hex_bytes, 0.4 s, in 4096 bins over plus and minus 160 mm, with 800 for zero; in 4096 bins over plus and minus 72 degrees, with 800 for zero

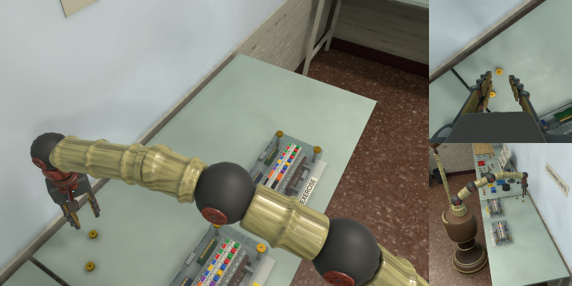R -359 863 509, 0 100 1, 89 0 46, 44. Base. Camera 975, 0 74 67, 100 0 0

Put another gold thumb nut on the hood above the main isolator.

8087EBA817FF7FC7FDAA1800800800
